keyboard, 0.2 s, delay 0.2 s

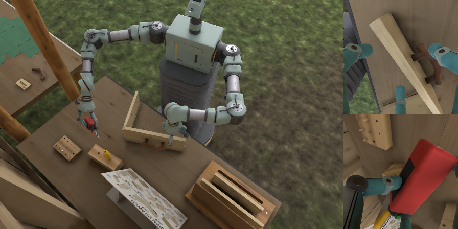R -466 1253 685, -9 79 -60, 88 34 32, 81, tips 0 -6 137, 60 44 147, -50 42 150. L 30 1197 593, 0 100 -1, -21 -1 -98, 89, tips 0 53 147, 45 -26 146, -45 -26 147. Base. Camera 2141, 2 86 52, 100 -2 0

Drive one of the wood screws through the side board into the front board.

R> a3 f9 w1 i2 q9 j7 x15 L> x1
